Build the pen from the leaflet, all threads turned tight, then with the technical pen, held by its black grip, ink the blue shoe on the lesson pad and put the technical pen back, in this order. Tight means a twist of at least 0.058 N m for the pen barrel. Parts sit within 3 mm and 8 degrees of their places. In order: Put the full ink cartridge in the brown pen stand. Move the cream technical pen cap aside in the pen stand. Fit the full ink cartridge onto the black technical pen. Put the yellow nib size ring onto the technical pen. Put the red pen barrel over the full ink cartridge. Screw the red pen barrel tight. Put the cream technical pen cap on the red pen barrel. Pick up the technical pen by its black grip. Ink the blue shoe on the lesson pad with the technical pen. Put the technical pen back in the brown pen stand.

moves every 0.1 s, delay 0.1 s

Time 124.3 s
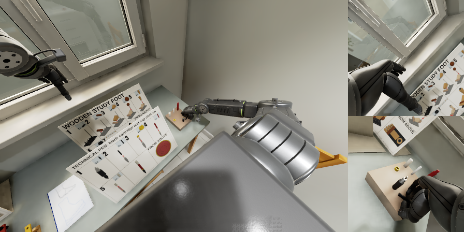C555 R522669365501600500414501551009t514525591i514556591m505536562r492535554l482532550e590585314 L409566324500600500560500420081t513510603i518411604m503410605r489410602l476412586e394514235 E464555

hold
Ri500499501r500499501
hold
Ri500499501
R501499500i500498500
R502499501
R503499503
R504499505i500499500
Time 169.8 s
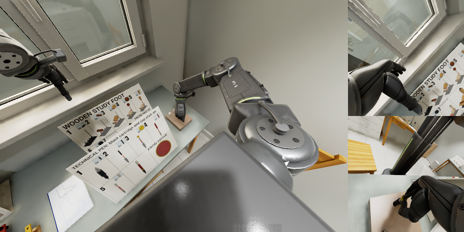C555 R514659357508600503494503400004t514527590i515549592m506537557r491534551l482534545e549566342 L409566324500600500560500420081t513510603i518411604m503410605r489410602l476412586e394514235 E464555

R500506499
Rt501502500i501496498l501500501
hold
hold
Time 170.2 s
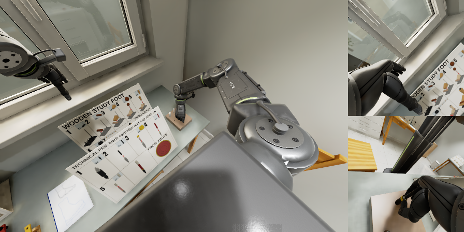C555 R515661357508600503494503400004t515527591i515549592m506537557r491534551l482534546e548567342 L409566324500600500560500420081t513510603i518411604m503410605r489410602l476412586e394513235 E464555

hold
Rt500502499i500499499
Rt500501500i500501500
Rt500499500
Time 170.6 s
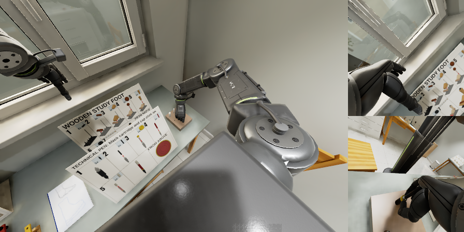C555 R514661357508600503494503400004t515526591i515549591m505537557r491534551l482534546e548567342 L409566324500600500560500420081t513510603i518411604m503410605r489410602l476412586e394513235 E464555

Rt500498500i500501500
Rt500497500i500502500
Rt500497500i500503500
Rt499494501i499508500m500500502r500500501l500500501
